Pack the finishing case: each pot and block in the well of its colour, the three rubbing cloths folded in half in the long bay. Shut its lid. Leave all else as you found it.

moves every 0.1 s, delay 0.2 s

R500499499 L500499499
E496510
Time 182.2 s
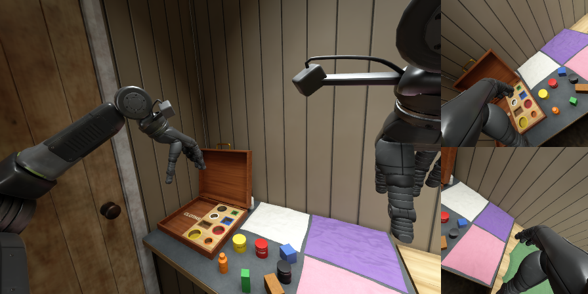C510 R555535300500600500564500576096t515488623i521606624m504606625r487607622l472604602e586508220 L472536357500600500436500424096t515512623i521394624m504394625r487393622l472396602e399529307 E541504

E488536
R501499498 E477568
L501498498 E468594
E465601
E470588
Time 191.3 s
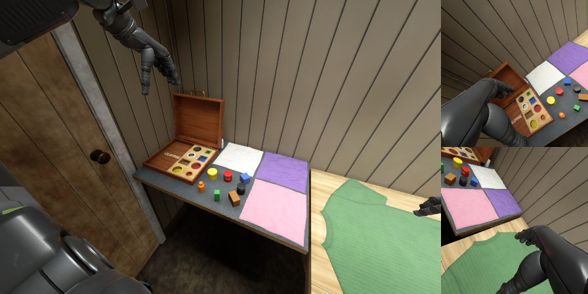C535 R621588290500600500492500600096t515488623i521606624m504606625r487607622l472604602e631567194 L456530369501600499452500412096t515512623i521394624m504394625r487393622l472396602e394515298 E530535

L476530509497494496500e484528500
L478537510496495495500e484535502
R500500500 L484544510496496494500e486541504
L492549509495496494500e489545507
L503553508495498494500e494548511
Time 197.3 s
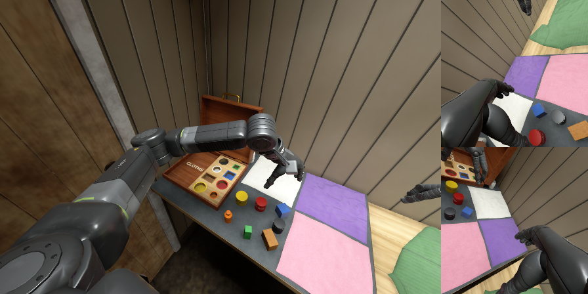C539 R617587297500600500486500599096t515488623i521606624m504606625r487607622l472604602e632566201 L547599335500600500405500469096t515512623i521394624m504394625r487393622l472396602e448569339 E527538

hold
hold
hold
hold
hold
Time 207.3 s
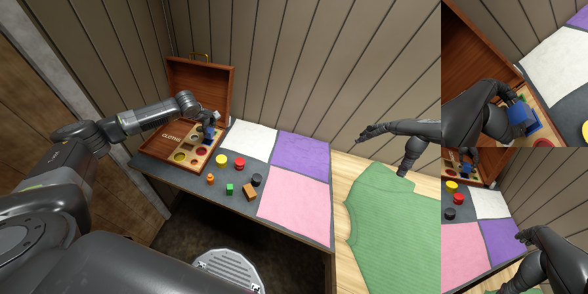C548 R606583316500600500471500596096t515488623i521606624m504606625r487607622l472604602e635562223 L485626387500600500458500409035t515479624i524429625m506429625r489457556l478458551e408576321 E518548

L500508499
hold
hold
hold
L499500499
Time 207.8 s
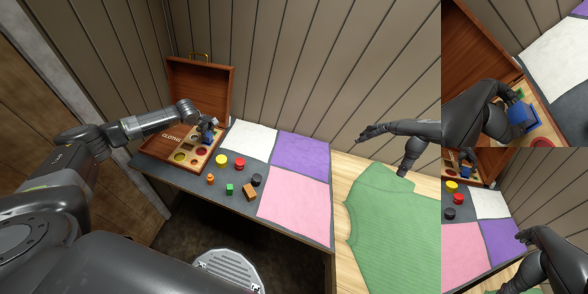C548 R606583316500600500471500596096t515488623i521606624m504606625r487607622l472604602e635562223 L483633388500600500460500408035t515479624i524429625m506429625r489457556l478458551e409578320 E518548

L499502499500501500500
L499503499
L499504499
L499504499
L499504499
L499504500
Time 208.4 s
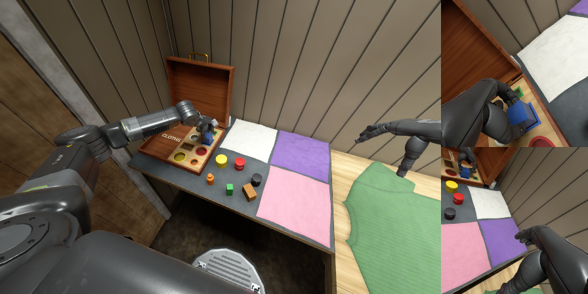C548 R606583316500600500471500596096t515488623i521606624m504606625r487607622l472604602e635562223 L483635388500600499459499409035t515479624i524429625m506429625r489457556l478458551e409579320 E518548

L499504499
L500504499
L500504499
L499504499
L499504499
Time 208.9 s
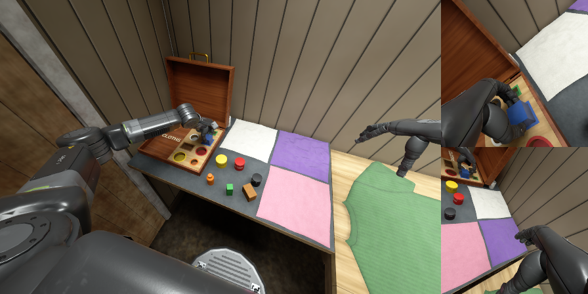C548 R606583316500600500471500596096t515488623i521606624m504606625r487607622l472604602e635562223 L483638388500600500459499409035t515479624i524429625m506429625r489457556l478458551e409580319 E518548

L499504500
L499504500
L499503499
L500503499
L500504499
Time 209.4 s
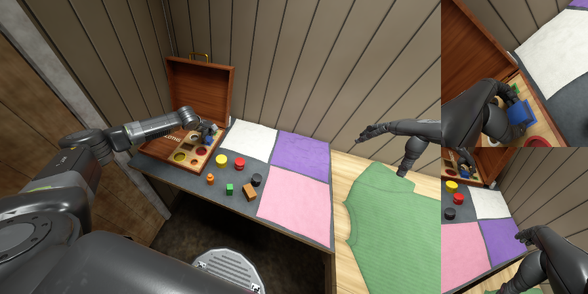C548 R606583316500600500471500596096t515488623i521606624m504606625r487607622l472604602e635562223 L483641388500600500459499409035t515479624i524429625m506429625r489457556l478458551e410581319 E518548

L499499499
hold
hold
hold
Lt500483496m500508497
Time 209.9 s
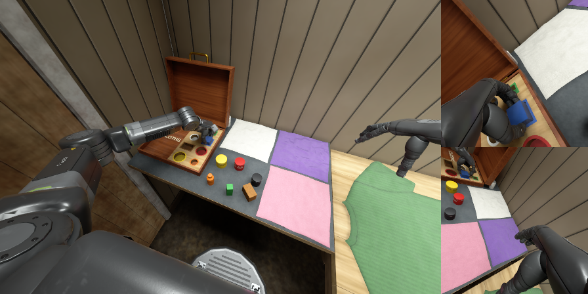C548 R606583316500600500471500596096t515488623i521606624m504606625r487607622l472604602e635562223 L483641388500600500459500409035t515480624i524430625m506430625r489457556l478458551e410582319 E518548

hold
Lt500484497i499508499
Lt500493499i499503499m500503499
Lt501500500i500499500m500500501
Lt501501500m500499500
Lt500501500i500498500m500498500
Lt500502500i500498500m500498500
Lt500503500i500496500m500496500
Lt500506500i500493500m500492500r500501502l501502503
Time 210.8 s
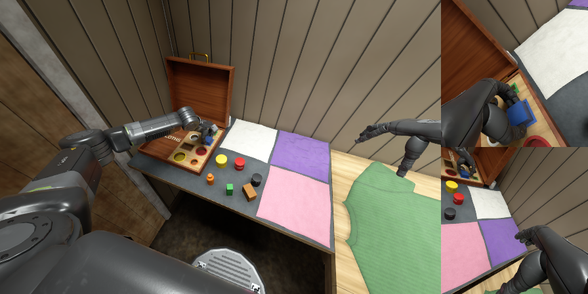C548 R606583316500600500471500596096t515488623i521606624m504606625r487607622l472604602e635562223 L483641388500600500459500409039t515482624i524428625m506428625r489457556l478458551e410582319 E518548

Lt500504500r500502506l500501503
Li500496500r500501504l501502505
Ll500501503
Lr500500502
Ll500500502
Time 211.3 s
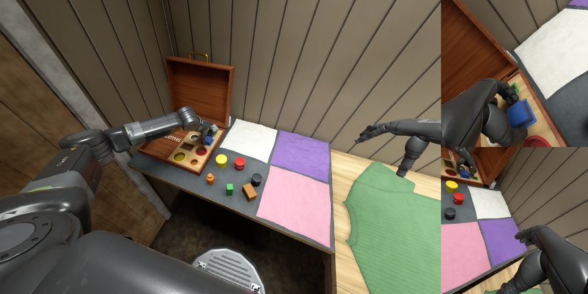C548 R606583316500600500471500596096t515488623i521606624m504606625r487607622l472604602e635562223 L483641388500600500459499409052t515487624i524420625m506420625r490459561l478460555e410582319 E518548

Lr500500502
Lr500500502l501500502
Lr500500502
L500495499r500500502l501500501
L500489499l500500501
L499479499r500501501
L499471499
L500466498500501500500
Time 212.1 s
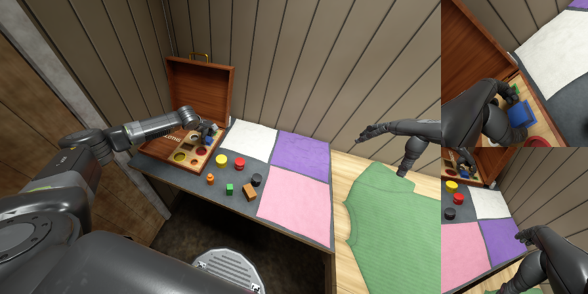C548 R606583315500600500471500596096t515488623i521606624m504606625r487607622l472604602e635562223 L483639388500600500459500409052t515487624i524420625m506419625r490459565l479461559e409581319 E518548

L503465496500502500500t500501500i500499500m500499500
L508470491500506500500t500502500i500497500m500497500
L515478484500511500500i500497500
L520488478500514500500
L523494476500515500500
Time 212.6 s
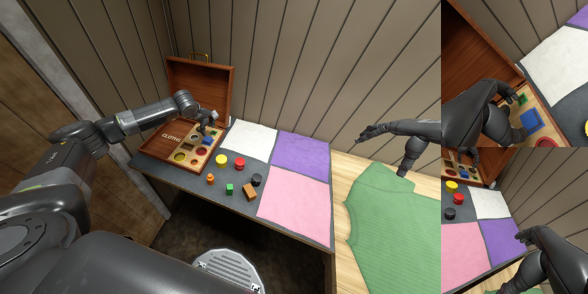C548 R606583316500600500471500596096t515488623i521606624m504606625r487607622l472604602e635562223 L485623386500600500455500411054t515488624i524419625m506418625r490460566l478461559e408575320 E518548

L523498476500515500500e504498503
L523499475500515500500
L523499475500516500500
L523499475500516499500
L522499475500515499500
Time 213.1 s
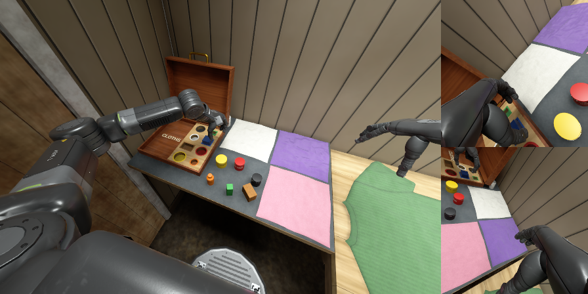C548 R606583315500600500471500596096t515488623i521606624m504606625r487607622l472604602e635562223 L497620374499600500433500426057t515489624i524417625m506417625r490460566l478461559e409574322 E518548

L523500475500515500500
L523500476500516500500
L523499476500516500500
L522498476499515500500
L522498475499515499500
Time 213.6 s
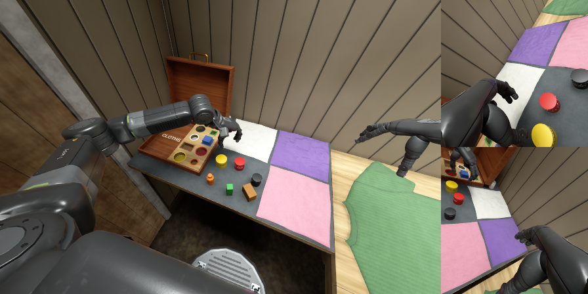C548 R606583316500600500471500596096t515488623i521606624m504606625r487607622l472604602e635562223 L509620361500600501414500449057t515489624i524417625m506417625r490460566l478461559e414576324 E518548

L523499475500515499500
L523499475500516500500e517500506
L522499476500516500500e517499506
L522499476500515500500e519500506
L523500475500515500500
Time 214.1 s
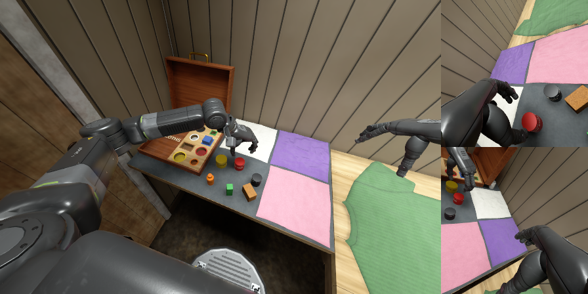C548 R606583316500600500471500596096t515488623i521606624m504606625r487607622l472604602e635562224 L522620348500600500403500475057t515489624i524417625m506417625r490460566l478461559e422577327 E518548

L522500476500515499500
L519508478500514499500
L516518482500511500500
L510527488500507500500
L503532495500503499500
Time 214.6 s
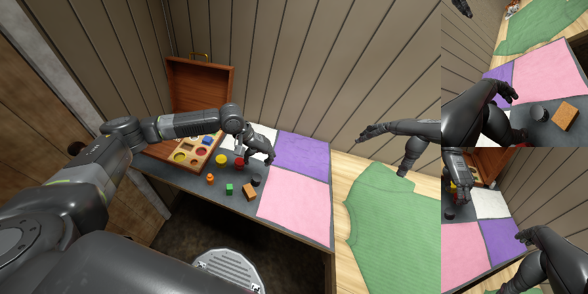C548 R606583316500600500471500596096t515488623i521606624m504606625r487607622l472604602e635562224 L534622336500600500400500503057t515489624i524417625m506417625r490460566l478461559e433579329 E518548

L499532498
L498530499
L499523500500500500500
L499514500
L499506500
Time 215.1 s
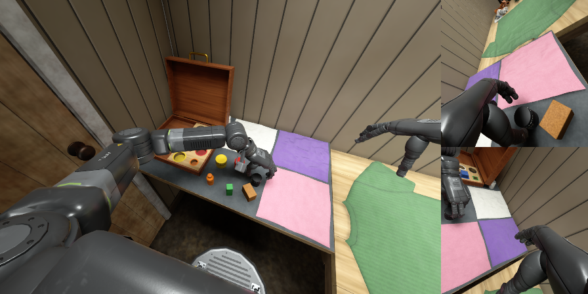C548 R606583316500600500471500596096t515488623i521606624m504606625r487607622l472604602e635562224 L537638333501600500400501509057t515489624i524417625m506417625r490460566l478461559e436587326 E518548

L499502499
hold
hold
Lt500495500i500504500m500504500
Lt500490500i500510500m500510500
Lt500488500i500512500m500512500
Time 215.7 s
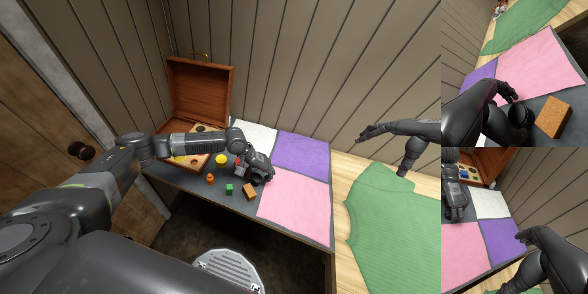C548 R606583315500600500471500596096t515488623i521606624m504606625r487607622l472604602e635562224 L537642333500600500400500510057t515489624i524417625m506417625r490460566l478461559e437589325 E518548

Lt500489500i500512500m500512500
Lt500490500
Lt501498499i499501499m500501499
Lt501490498i499503499m500503498r500500498l501500498
Lt502484496i499507498m500506497r500500497
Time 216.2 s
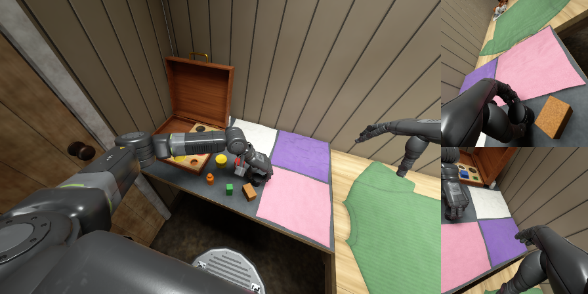C548 R606583316500600500471500596096t515488623i521606624m504606625r487607622l472604602e635562224 L537642333500600500400500510036t514480625i524428626m506429626r490460566l478461559e437589325 E518548

Lt502483496m500507497l501500497
Lt501482496i499510498m500509497r500500497
Lt501486497i499509498m500508498r500500497l501500498
Ll501499498
Lr500499497l500500498
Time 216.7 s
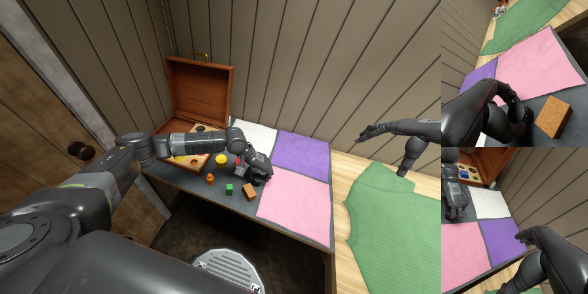C548 R606583316500600500471500596096t515488623i521606624m504606625r487607622l472604602e635562224 L537642333500600500400500510035t515478624i524428625m506429625r490460562l479460556e437589325 E518548

L499497499l500500498
L499492499
L499485500t501485497r500499498l500499498
L499476500e499486506
L498468500
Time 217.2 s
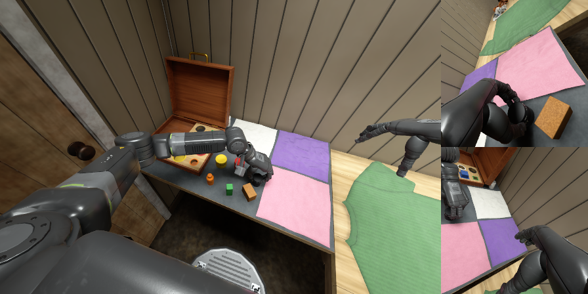C548 R606583316500600500471500596096t515488623i521606624m504606625r487607622l472604602e635562224 L537642333500600500400500510035t515479624i524429625m506429625r490459559l479460553e436589325 E518548

L497465501r500499499l500499499
L495467505500499500500t501483496i499509498m500508498
L489473512500497500500r500499499
L483482519500496500500
L479490524500495500500
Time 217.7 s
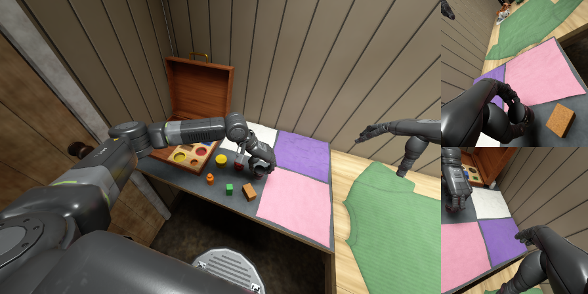C548 R606583316500600500471500596096t515488623i521606624m504606625r487607622l472604602e635562223 L536628333500600500400500509035t515479624i524429625m506429625r490458557l478459552e435581329 E518548

L477496525500495500500
L477499526500495500500
L477499526500495500500
L477499525500495500500
L477499526500494500500
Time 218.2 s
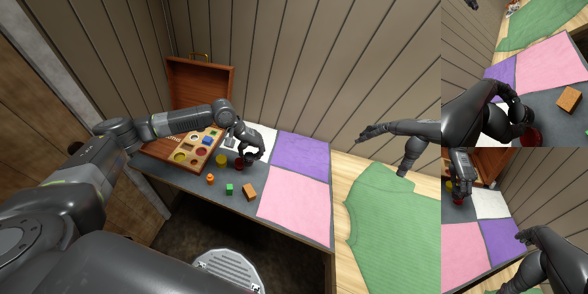C548 R606583316500600500471500596096t515488623i521606624m504606625r487607622l472604602e635562223 L526621346500600500400500500034t515479624i524429625m507429625r490458556l478458551e427578328 E518548

L477499526500494500500
L477499525500495500500e489494498
L477499525500495500500
L477498526501494500500
L477499526501494500500
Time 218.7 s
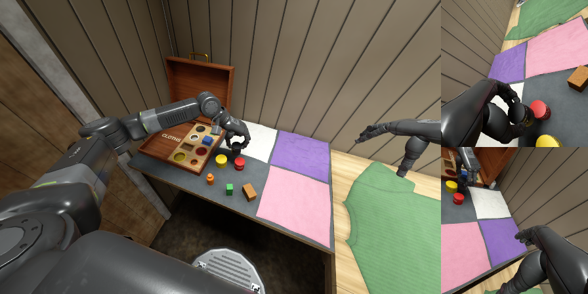C548 R606583315500600500471500596096t515488623i521606624m504606625r487607622l472604602e635562223 L516622359500600500400500491034t515479624i524429625m507429625r490458556l478458551e421576326 E518548

L477499526500495500500
L478499526500495500500
L478499525500494500500
L477499526500494500500
L477499526501495500500
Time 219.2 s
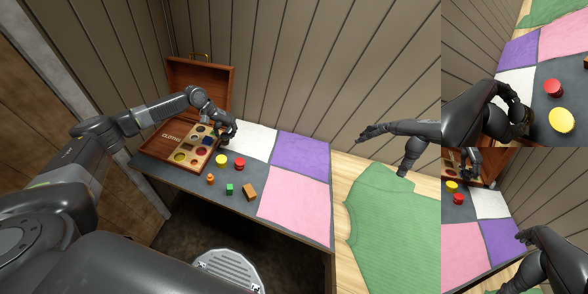C548 R606583315500600500471500596096t515488623i521606624m504606625r487607622l472604602e635562223 L503622374500600500402500480034t515479624i524429625m507429625r490458556l478458551e417575325 E518548

L478499525501495501500
L478498526500494501500
L478498526500494500500
L478498525501495500500e504495503
L478499525501495500500e505494504
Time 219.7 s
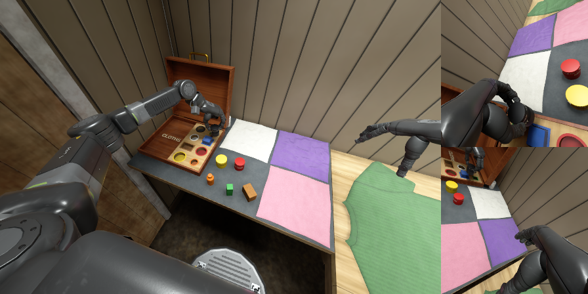C548 R606583315500600500471500596096t515488623i521606624m504606625r487607622l472604602e635562223 L491622389500600500405500470034t515479624i524429625m507429625r490458556l478458551e417574325 E518548

L478498526500495500500
L478500525500495500500
L478500525501494500500t502483496i498510498m499509497
L479506523501494500500
L482512520500496500500
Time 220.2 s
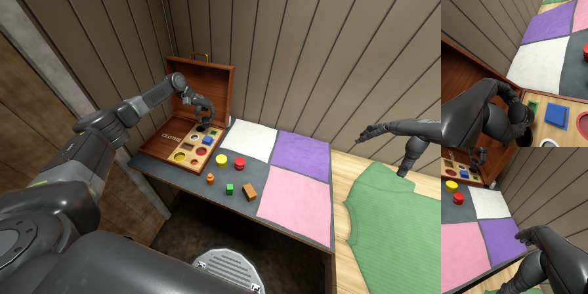C548 R606583315500600500471500596096t515488623i521606624m504606625r487607622l472604602e635562223 L479621403500600500408500461034t515479624i524429625m507429625r490458556l478458551e421572327 E518548

L489519512500498500500
L496522504
L498518500501499501500
L499510499
L499503499
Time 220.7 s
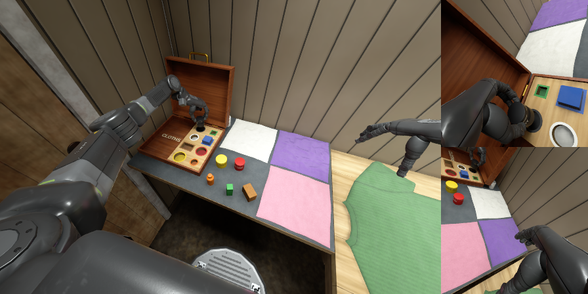C548 R606583315500600500471500596096t515488623i521606624m504606625r487607622l472604602e635562223 L472629411501600500410500455034t515479624i524429625m506429625r490458556l478458551e429574329 E518548

hold
hold
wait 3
L500499498
hold
L500499499
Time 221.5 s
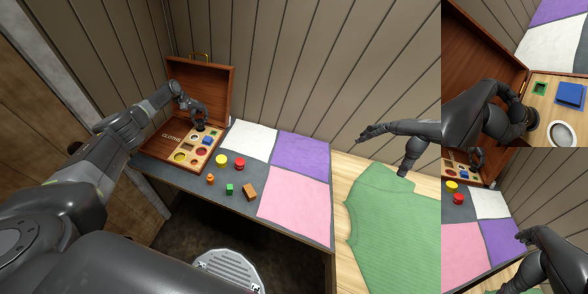C548 R606583315500600500471500596096t515488623i521606624m504606625r487607622l472604602e635562223 L472633411500600501411500455034t515479624i524429625m506429625r490458556l478458551e430575329 E518548

hold
L500498499
Lt500482496m500508498
L498501499
L497503499
L498504499
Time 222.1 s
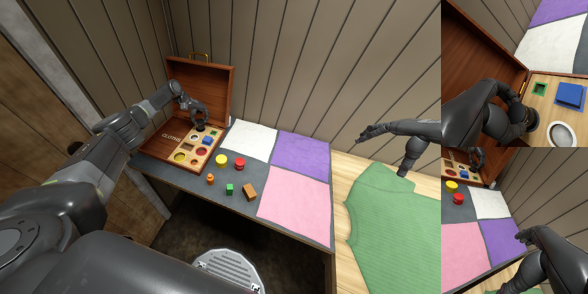C548 R606583315500600500471500596096t515488623i521606624m504606625r487607622l472604602e635562223 L472633411500600501411500455034t515479624i524429625m506429625r490458556l478458551e430575329 E518548

L499504499
L499504499
L500504499
L500503499
L500503499
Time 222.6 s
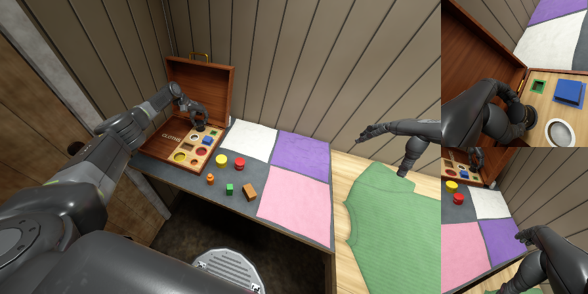C548 R606583315500600500471500596096t515488623i521606624m504606625r487607622l472604602e635562223 L471635411500600500411500455034t514478624i524429625m506429625r490458556l478458551e431576329 E518548

L499503499
L499504499
L499504499
L500504499
L500504499
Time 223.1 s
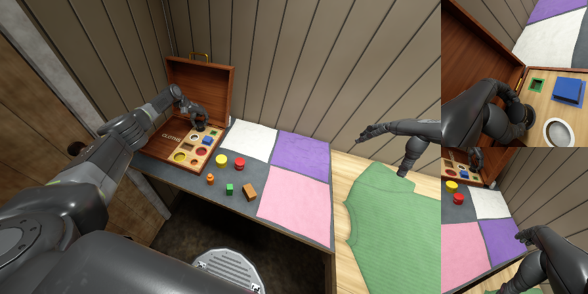C548 R606583315500600500471500596096t515488623i521606624m504606625r487607622l472604602e635562223 L472638411500600500411500455034t514478624i524429625m506429625r490458556l478458551e432577329 E518548

L499504499
L499504499
L500504499
L499499499
hold
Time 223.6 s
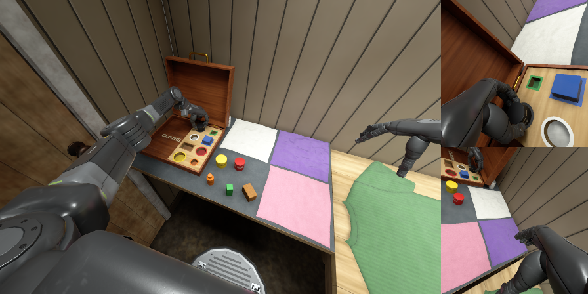C548 R606583315500600500471500596096t515488623i521606624m504606625r487607622l472604602e635562223 L472640411500600501411500455034t514479624i524429625m506429625r490458556l478458551e434578329 E518548

hold
hold
hold
hold
Lt502483496i499509498
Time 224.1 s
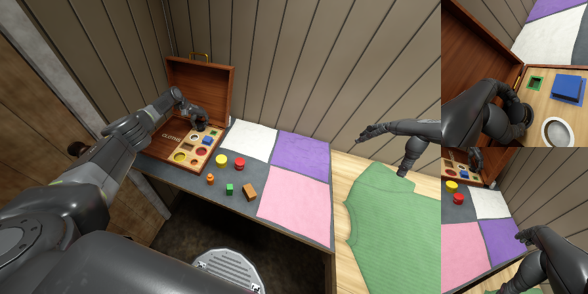C548 R606583315500600500471500596096t515488623i521606624m504606625r487607622l472604602e635562223 L472640411500600501411500455034t514479624i524429625m506429625r490458556l478458551e434578329 E518548

Lt501492499i499504499m500504499
Lt500501500i500499500m500500501
Lm500499500
Lt500501500i500498500m500498500
Lt500502500i500498500m500498499
Lt500503500i500497500m500497500
Lt500505500i500495500m500493500r500502503l500500502
Lt501504500m500494500r500502506l500501503
Li500497500r500502506
Lr500500502l501502505
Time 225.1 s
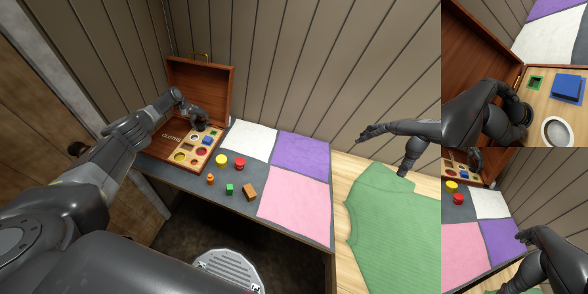C548 R606583315500600500471500596096t515488623i521606624m504606625r487607622l472604602e635562223 L472641411500600501411500455044t514483624i524424625m506424626r490458557l478458552e434578329 E518548

Lr500500502l501501503
Lr500500502l500500503
Ll500500502
Lr500500502
Lr500500502
